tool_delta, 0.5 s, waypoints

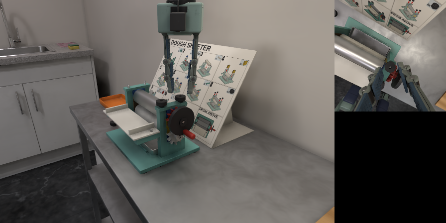R 30 167 554, 0 100 1, 98 0 -20, 36. Base. Camera 1171, -1 40 92, 100 2 0

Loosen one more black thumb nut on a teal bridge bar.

R500500522500499499500 B500500500
